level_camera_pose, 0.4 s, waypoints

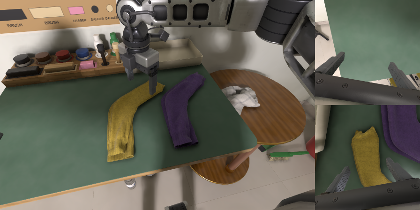R -52 317 378, 0 100 0, 75 0 -66, 90. L -378 261 161, 4 97 25, 99 0 -15, 110. Base. Head -15 48. Camera 1149, 0 74 67, 100 0 0
R487579345500600500575500434090 L405565290504597525599500485110 B500500500 E500500

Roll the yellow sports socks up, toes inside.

R487583345500600500573500432090
